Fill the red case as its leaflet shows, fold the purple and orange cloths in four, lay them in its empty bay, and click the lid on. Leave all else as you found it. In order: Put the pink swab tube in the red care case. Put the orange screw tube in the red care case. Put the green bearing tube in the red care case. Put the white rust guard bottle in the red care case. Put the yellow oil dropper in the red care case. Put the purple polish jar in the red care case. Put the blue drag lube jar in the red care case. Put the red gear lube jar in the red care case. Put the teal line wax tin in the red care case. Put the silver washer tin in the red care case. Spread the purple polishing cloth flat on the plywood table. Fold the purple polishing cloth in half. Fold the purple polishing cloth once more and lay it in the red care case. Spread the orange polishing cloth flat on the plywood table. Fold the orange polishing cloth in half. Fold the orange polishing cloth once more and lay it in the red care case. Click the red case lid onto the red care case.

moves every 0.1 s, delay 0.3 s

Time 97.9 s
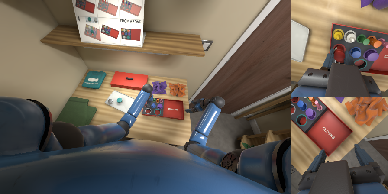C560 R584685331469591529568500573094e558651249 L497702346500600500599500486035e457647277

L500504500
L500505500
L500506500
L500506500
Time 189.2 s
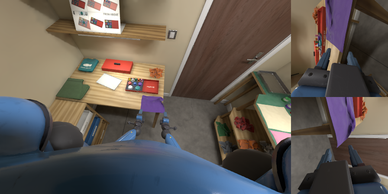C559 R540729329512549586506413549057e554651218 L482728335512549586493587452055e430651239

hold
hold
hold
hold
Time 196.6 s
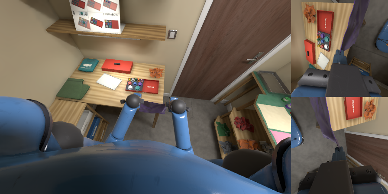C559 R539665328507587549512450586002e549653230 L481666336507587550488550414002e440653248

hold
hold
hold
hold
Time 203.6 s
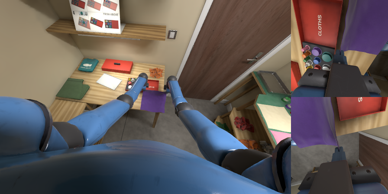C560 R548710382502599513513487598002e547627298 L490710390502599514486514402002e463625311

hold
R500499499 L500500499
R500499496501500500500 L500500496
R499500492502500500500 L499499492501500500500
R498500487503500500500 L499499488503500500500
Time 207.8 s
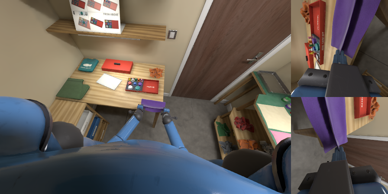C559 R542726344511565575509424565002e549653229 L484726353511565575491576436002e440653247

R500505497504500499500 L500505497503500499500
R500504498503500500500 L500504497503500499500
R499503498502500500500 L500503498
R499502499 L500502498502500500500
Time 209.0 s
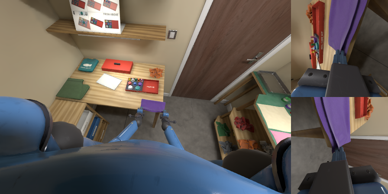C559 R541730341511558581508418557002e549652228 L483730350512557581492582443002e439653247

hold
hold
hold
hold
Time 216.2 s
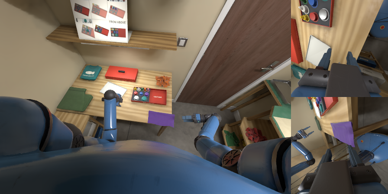C560 R575708311413547512547588493055e572646256 L437695345504597526486526404051e441653252

hold
hold
hold
hold
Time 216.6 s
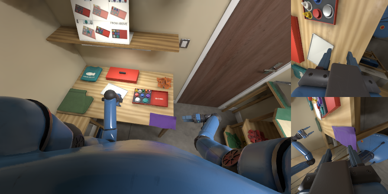C560 R575708312413547512547588493055e573646256 L437694345504597526486526404051e441653252

hold
R500502500 L500503500
R500509499e500509500 L500509499e500509500
R500517499e500518500 L500517499e500518500
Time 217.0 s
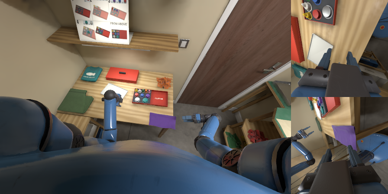C559 R575708312413547512547588493055e572647256 L437694346503597526486526404051e441653252

R500523499e501521501 L500523500e500522500
R500525501e502519502 L500524501e500520499
R500523501e501519501 L500522500e500520499
R500520500e500520500 L500520500e500520500
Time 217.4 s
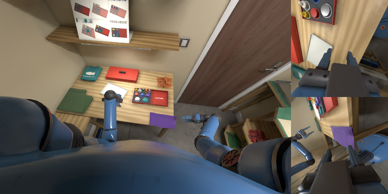C559 R575709312413547512547588493055e573647257 L437695346503597526486526404051e441654252

R500517499e499521499 L500517500e500520500
R500512499e497521497 L500511499e500519501
L500504499
hold
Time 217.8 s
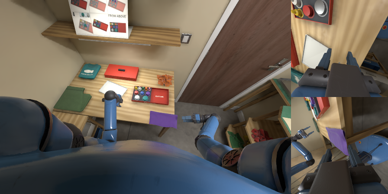C560 R575710312413547512547588493055e573647257 L437696345503597526486526404051e441654252

hold
hold
L500500500
R497501500
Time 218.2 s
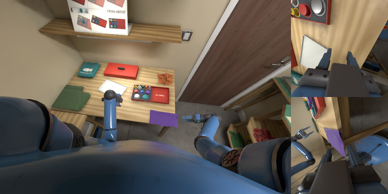C559 R575708312413547512547588493055e572647256 L437694346503597526486526404051e441653252

R490505500
R482509501
R475513501
R474514500
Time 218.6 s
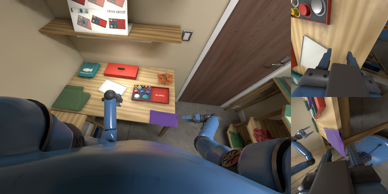C559 R573709312413547512547588493055e571647256 L437694346503597526486526404051e441653252

R478511500
R485507500
R494503500
R499501500
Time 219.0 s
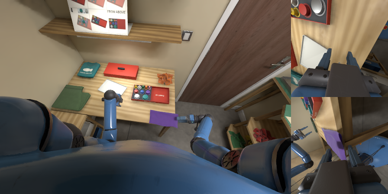C560 R563715312413547512547588493055e566649254 L437694346503597526486526404051e441653252

hold
hold
R500500500500500500460
R500500500500500500460
R500500500500500500460
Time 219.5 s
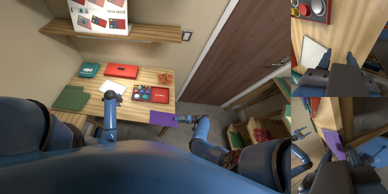C559 R561716312413547512547588493055e565649253 L437694346503597526486526404051e441653252

hold
R500500500500500500460
R500500500500500500469
hold
hold
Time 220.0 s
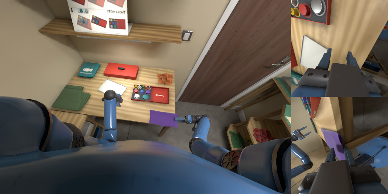C559 R561716312413547512547588493017e565649254 L437694346503597526486526404051e441653252

hold
hold
hold
hold
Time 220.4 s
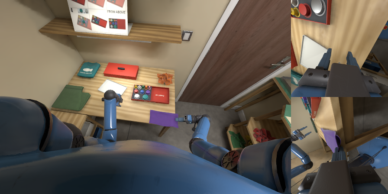C559 R561715312412547512546588494003e566649254 L437694346503597526486526404051e441653252

R503499499500500498500
R506497499499500496500
R509494499499500494500
R512490500499500493500
R515488499499500491500
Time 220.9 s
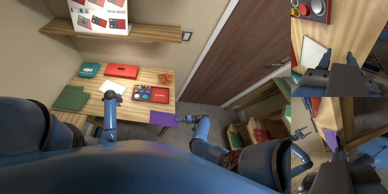C560 R562715312413548512548588493003e565649253 L437694346503597526486526404051e441653252

R517487499499500490500
R518486499498500490500
R519486499498500489500
R520487499498500488500
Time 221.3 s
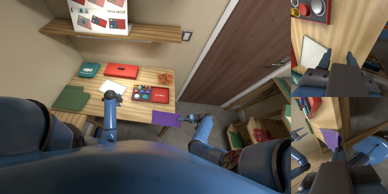C559 R568711312420558512558581492003e563650250 L437694346503597526486526404051e441653252

R520487498499500488500
R519487498499500489500
R519487498498500489500
R517489499498500490500
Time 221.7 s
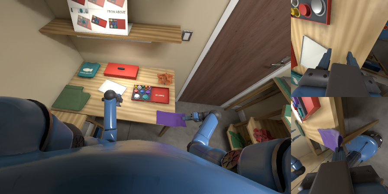C559 R576705311431572510571570490003e562651249 L437694346503597526486526404051e441653252

R514492500499500491500
R510495500499500493500
R506497500500500496500
R503498500500500498500
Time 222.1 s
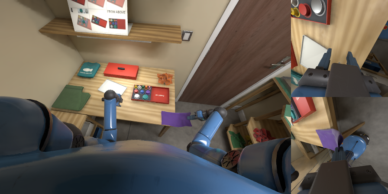C559 R584699311443582508581558488003e562651249 L437694346503597526486526404051e441653252

hold
hold
hold
hold
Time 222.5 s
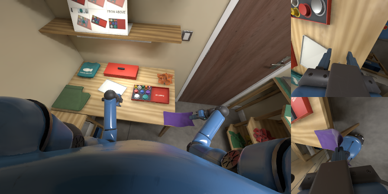C559 R587698311448585508584553488003e562651249 L437694346503597526486526404051e441653252

hold
R497498500500500498500
R494496500499500496500
R491494500499499494500
R487492501499499492500
R483491502498500489500
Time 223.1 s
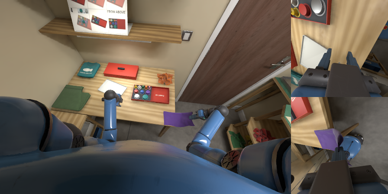C560 R585698311450586507585550487003e560651248 L437694346503597526486526404051e441653252

R482491502498500488500
R481493502499500488500
R481494502499500487500
R482496502498500487500
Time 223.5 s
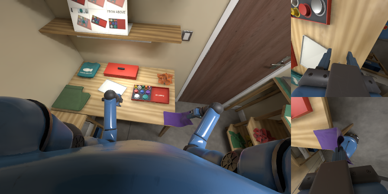C559 R579694312464593505592536487003e555652244 L437694346503597526486526404051e441653252

R483497502498500488500
R483499503498500488500
R483500503499500487500
R483501502499500487500
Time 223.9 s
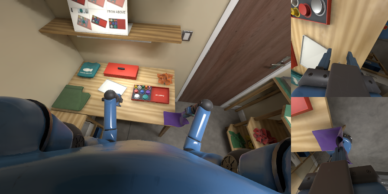C559 R571692313483599502598517486003e550653240 L437694346503597526486526404051e441653252

R483502502498500488500
R484503502498500488500
R484503502498500487500
R483504502498500487500
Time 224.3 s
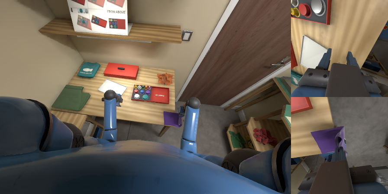C559 R563693314502600500599498486003e548653237 L437694346503597526486526404051e441653252

R483504503499500487500
R484505502499500488500
R484506502498500488500
R484507502498500487500
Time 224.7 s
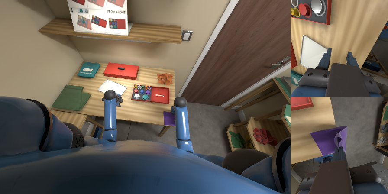C559 R556694315522597497596477486003e548653238 L437694346503597526486526404051e441653252

R484508502498500487500
R485510502498500488500
R485510502498500488500
R486512501498500487500
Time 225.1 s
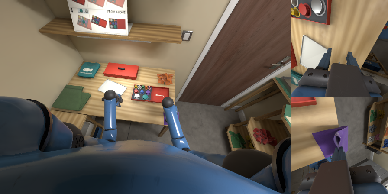C559 R549697316541591494590459487003e546652242 L437694346503597526486526404051e441653252

R487513502498500487500
R489513502499500489500
R492512501499500492500
R495510500499500494500
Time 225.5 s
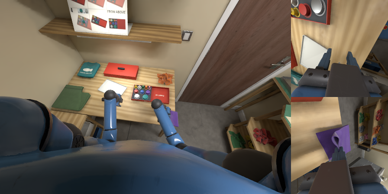C559 R543703317558581492580441489003e541651249 L437694346503597526486526404051e441653252

R497507500499500496500
R499503500
hold
hold
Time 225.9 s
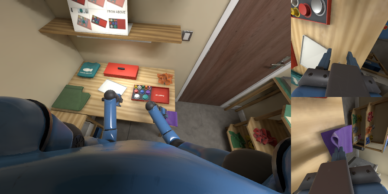C560 R540707317566575490574433490003e538650253 L437694346503597526486526404051e441653252

R500502500500500499500
R499504500500500497500
R497505500500500496500
R497506500499500496500
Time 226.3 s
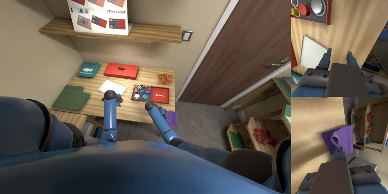C559 R540708317566574490573433490003e538650253 L437694346503597526486526404051e441653252

R497507500499500496500
R497507500500499496500
R497505500500500496500
R498503499
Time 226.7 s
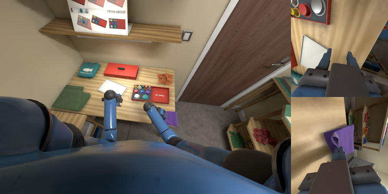C560 R539711317571570490569428490003e536649256 L437694346503597526486526404051e441653252

hold
R500500500
hold
hold
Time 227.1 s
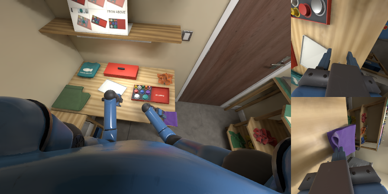C559 R538712317573567490567426490003e534649258 L437694346503597526486526404051e441653252

R500498500500500499511
R500497500
hold
hold
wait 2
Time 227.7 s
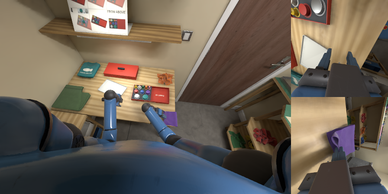C560 R538712317574567490566426490011e534649258 L437694346503597526486526404051e441653252

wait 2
R494498501
R488496501500500501503
R485491502500500504500
R487487502501500507509
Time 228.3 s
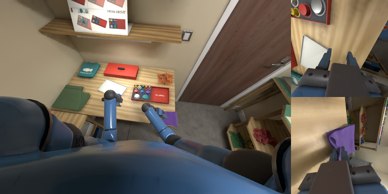C559 R537711317574567489566425490014e533648258 L437694346503597526486526404051e441653252

R495484500502500511500
R502483499502500515506
R506482499502500516500
R508482499502500516505
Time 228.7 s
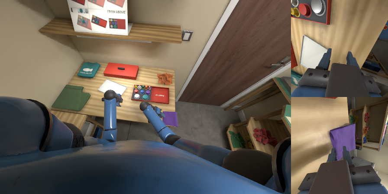C560 R532706318566574491573433489023e535649256 L437694345504597526486526404051e441653252

R509483499502500516500
R510486499502500516505
R512489498502500515500
R515492498502500515503
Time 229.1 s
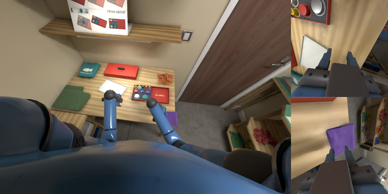C559 R535698318546589494588454488034e541651249 L437694346503597526486526404051e441653252

R518495498502500516500
R521497497502500516503
R522499497502500516500
R523500497502500515503
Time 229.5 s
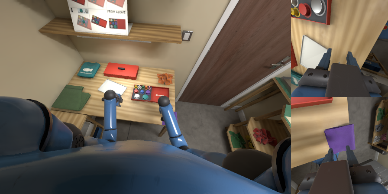C559 R542695317523597497596477487042e546652242 L437694346504597526486526404051e441653252

R523500497502500515500
R522500497502500516503
R523500497502500516500
R523499497502500515500
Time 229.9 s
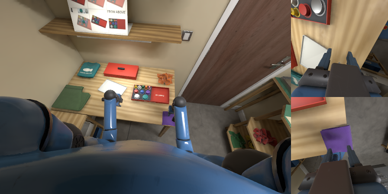C559 R552694315499600500599501486048e548653237 L437694346503597526486526404051e441653252

R522499498502501515500
R520501498502501516504
R518503498502500516500
R516504498502500515500
